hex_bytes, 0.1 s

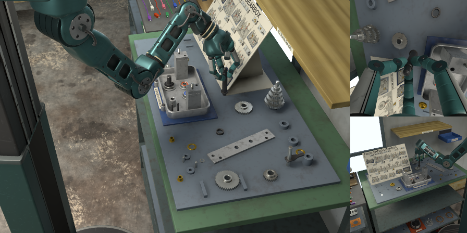R 153 919 1239, 25 97 -5, -94 26 24, 10, tips 0 -12 151, 11 7 152, -13 7 151. Base. Camera 1941, -1 66 75, 100 1 0

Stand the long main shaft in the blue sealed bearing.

7D291E7B97EC816869C98800800800800800800800800800800800800
